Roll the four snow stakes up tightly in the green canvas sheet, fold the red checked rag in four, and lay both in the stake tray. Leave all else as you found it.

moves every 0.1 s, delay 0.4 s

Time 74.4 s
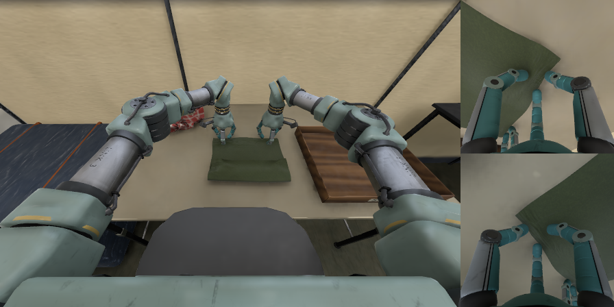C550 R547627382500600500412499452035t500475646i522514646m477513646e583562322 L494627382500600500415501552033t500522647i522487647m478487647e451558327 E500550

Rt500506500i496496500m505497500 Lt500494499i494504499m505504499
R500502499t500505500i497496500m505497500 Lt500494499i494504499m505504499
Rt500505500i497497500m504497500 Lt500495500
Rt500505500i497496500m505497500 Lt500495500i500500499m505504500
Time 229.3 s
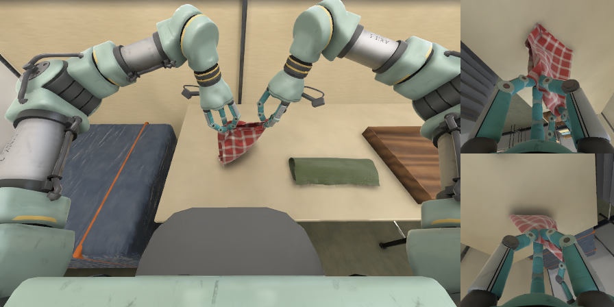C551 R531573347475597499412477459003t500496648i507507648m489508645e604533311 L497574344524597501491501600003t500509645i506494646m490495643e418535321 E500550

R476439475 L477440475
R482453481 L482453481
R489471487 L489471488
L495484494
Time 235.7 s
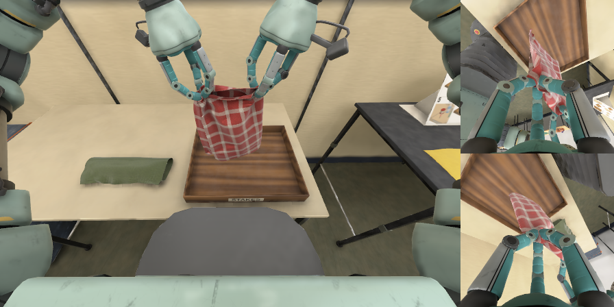C550 R519542333474597500409476467003t500496648i507507648m489508645e594513310 L485543333526597500499500600003t500509645i506494646m490495643e410516312 E500550

hold
hold
hold
hold
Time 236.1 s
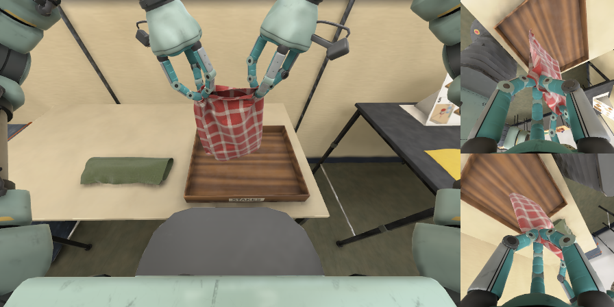C550 R519542333474597500409476467003t500496648i507507648m489508645e594513310 L485543333526597500500500600003t500509645i506494646m490495643e410516312 E500550

R501506499 L501506499
R501514500 L501514500
R503528502 L502528502
R504539505 L503539504
R504548509500499500500 L504549508501499500500
R504552514 L505553513
R503550524502499500500 L503550523503499500500
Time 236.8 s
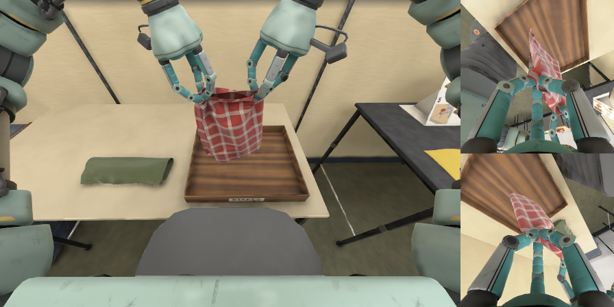C550 R519544334474597500409476467003t500496648i507507648m489508645e594514310 L485546333526597500500500600003t500509645i506494646m490495643e410517312 E500550

R502545534503500500500 L502545533504500500500
R501539542505500500500 L500539541505500500500
R500535546506500500500 L500535546506500500500
R500534549506500500500 L499533550506500500500
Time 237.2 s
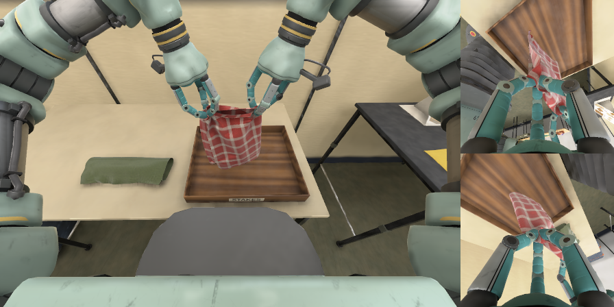C550 R521558337474597500409476466003t500496648i507507648m489508645e597523312 L486560336526597500499500600003t500509645i506494646m490495643e409526315 E500550

R500534551506500500500 L499533552507500500500
R499534552507500500500 L499533552507500500500
R499534551507500500500 L498533551507500500500
R499534551507500500500 L499534550506500500500
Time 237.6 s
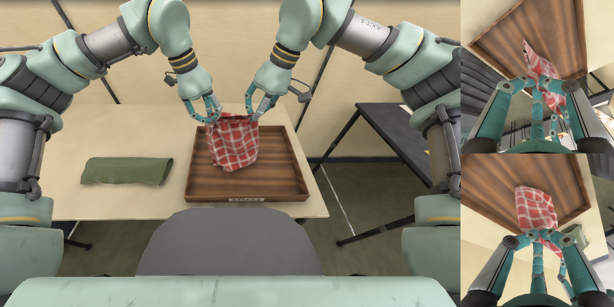C551 R521571351474596505409477465003t500496648i507507648m489508645e596532315 L487573350526596505499495600003t500509645i506494646m490495643e410535318 E500550

R499535551507500500500 L499535551507499500500
R500537552507501500500 L499537551507499500500
R500538551507501500500 L499537551507500500500
R500537549507501500500 L498536549507500501500
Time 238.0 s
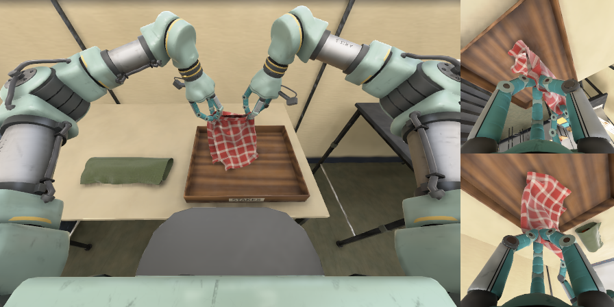C551 R520582367474596510409479463003t500495648i507507648m489508645e591538319 L486583366526596511499489599003t500509645i506494646m490495643e414540320 E500550

R500534545506500500500 L499534545506500501500
R500528537505500500500 L499528537505500501500
R500521528504500500500 L499521528504500500500
R500512516 L499512517
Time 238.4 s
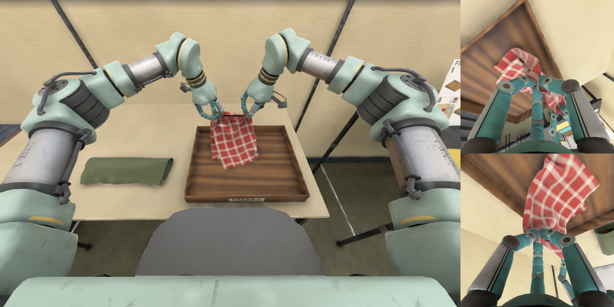C551 R520593382474595517409481463003t500495648i507507648m489508645e585545322 L486594382526595517499482598003t500509645i506494645m490495643e420547322 E500550

hold
R500501502
hold
L500499499
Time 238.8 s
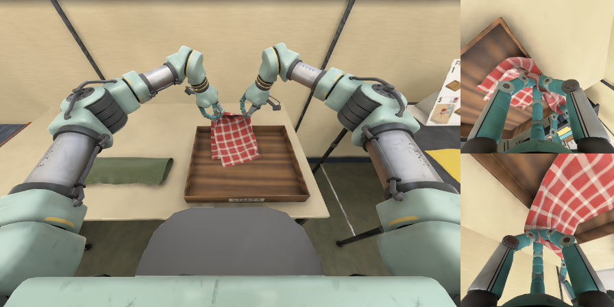C551 R520600392474594520409483462003t500495648i507507648m489508645e579549323 L486602391526594521499479598003t500509645i506494645m490495643e426551324 E500550

hold
R500498498 L500498498
R500493493 L500493494
R500485487499500500500 L500485488499500500500
R500471477498500500500 L500472477497500500500
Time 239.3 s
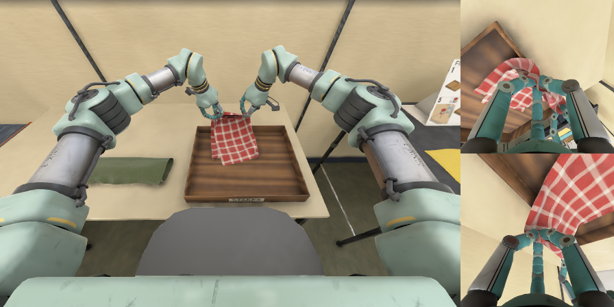C551 R520601394474594521409483462003t500495648i507507648m489508645e578550324 L486603393526594522499478597003t500509645i506494645m490495643e427552324 E500550

R500460467496500500500 L500460467496500500500
R500450459495500499500 L500450459495500500500
R500446454494500499500 L500445454494500500500
R500445452493500500500 L500445452494500500500
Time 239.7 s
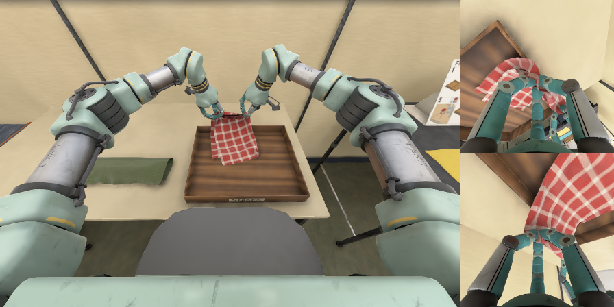C551 R520598391474594520409483462003t500495648i507507648m489508645e580548323 L486600391526594521499479598003t500509645i506494645m490495643e425550324 E500550

R500447451493500500500 L500447451494500500500
R500450450494500500500 L500451450494500500500e487475492
R500453449494500500500 L500453449494500500500
R500455448495500500500 L500455448494500500500
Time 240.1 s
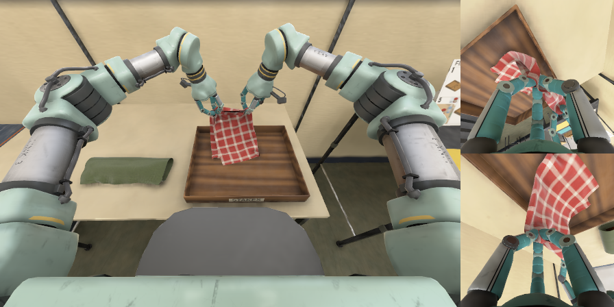C551 R520584379474595516409481463003t500495648i507507648m489508645e585539321 L486585379526595516499483599003t500509645i506494645m490495643e419541322 E500550

R501457448494500500500 L499456448494500500500
R501460448495500500500 L500460448494500500500
R500465449495499500500 L499466449495500500500
R500474449495499500500 L500474449495500500500
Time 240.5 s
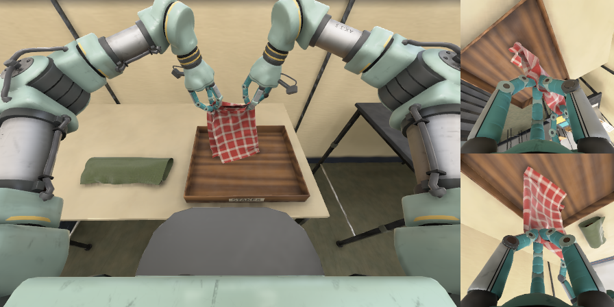C551 R520570365474596510409479464003t500495648i507507648m489508645e590530318 L486571364526596511499489599003t500509645i506494646m490495643e415533319 E500550

R500482449 L500482450
R500488450496500500500 L500489450496500500500
R500492450 L500492450
R500494451496500499500 L500494450497501500500
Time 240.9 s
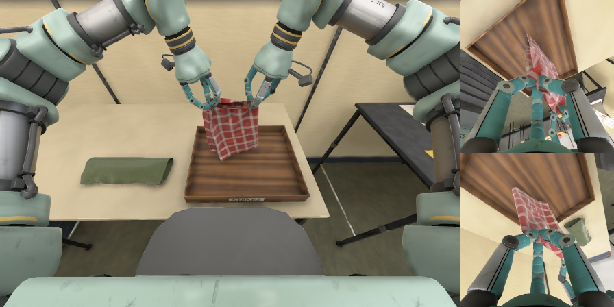C550 R520559350474596505409477465003t500495648i507507648m489508645e594524314 L486561349526596506498494600003t500509645i506494646m490495643e411527316 E500550

R500496452 L500495452497501500500
R500499457497500500500 L499498457497500500500
R500502464 L500502464
R500507472 L500507472
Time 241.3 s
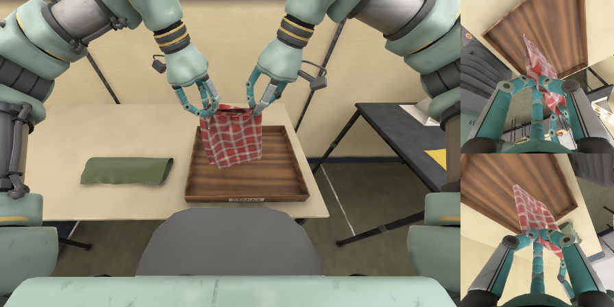C550 R520556335474597502409476466003t500495648i507507648m489508645e598523312 L486558335526596503498497600003t500509645i506494646m490495643e408526314 E500550

R500512481 L500513481
R500519491 L500520491
R500525500500500500500 L500525501
R500531512501500500500 L500531513501500500500
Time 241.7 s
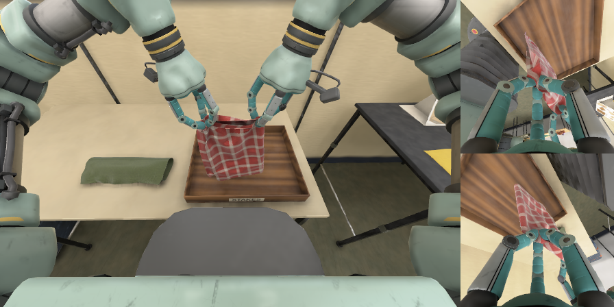C550 R520557324474597500409476466003t500495648i507507648m489508645e600524311 L486558323526597501498499600003t500509645i506494646m490495643e406527314 E500550

R500535523503500500500 L500534523503501500500
R500537531504500500500 L500537531504501500500
R500538536505500500500 L499538536504500500500
R500538539 L499538538504500500500
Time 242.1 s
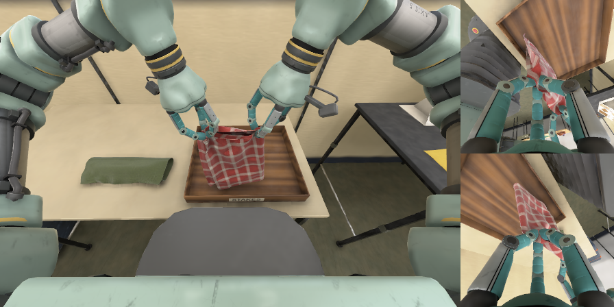C550 R520562322474597500409475466003t500495648i507507648m489508645e601527312 L486564322526597501498500600003t500509645i506494646m490495643e406530314 E500550

R500537540504500500500 L499537540505500500500
R500537541505500500500 L500537540505500500500
R501537540505500500500 L500537540505500500500
R501537540505500500500 L500537540505500500500
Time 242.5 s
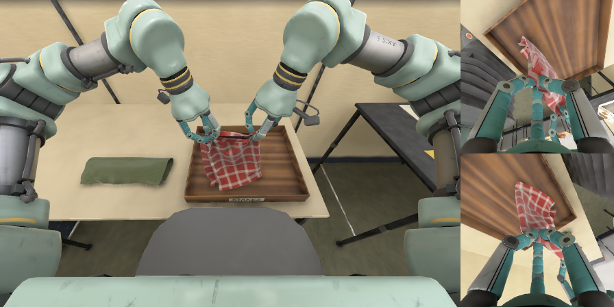C550 R520573331474596503409477465003t500495648i507507648m489508645e601533313 L486575331526596504499497600003t500509645i506494646m490495643e405536315 E500550

R501537539505500500500 L500538539505500500500
R500537538505500500500 L500537538505500500500
R500536536 L499536536
R500530530504500500500 L499529530504500500500
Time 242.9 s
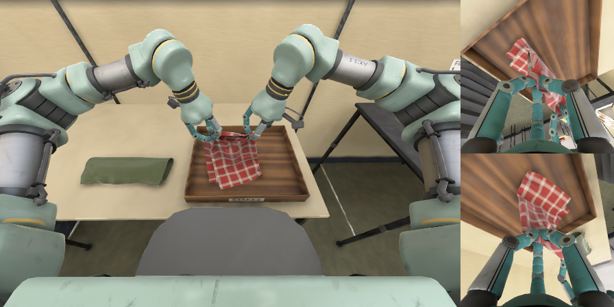C550 R520586345474596507409478464003t500495648i507507648m489508645e600542315 L486588344526596508499492600003t500509645i506494645m490495643e406545317 E500550

R500522522 L499522522
R500513513 L500513513
L500506506
hold
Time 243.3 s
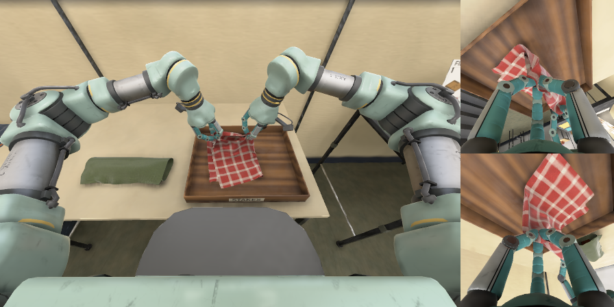C551 R520597356474596511409479463003t500495648i507507648m489508645e597548317 L486598356526596512499488599003t500509645i506494645m490495643e408551318 E500550

hold
hold
hold
hold
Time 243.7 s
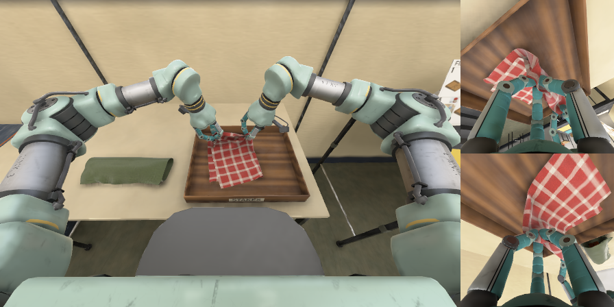C551 R520600360474596512409480463003t500495648i507507648m489508645e596550317 L486602359526596513499486599003t500509645i506494645m490495643e409553318 E500550

R501498499
R501498500 L501498500
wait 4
R499501502501500500500 L499501501501499500500
R499505507502498500500 L499505505502498501500
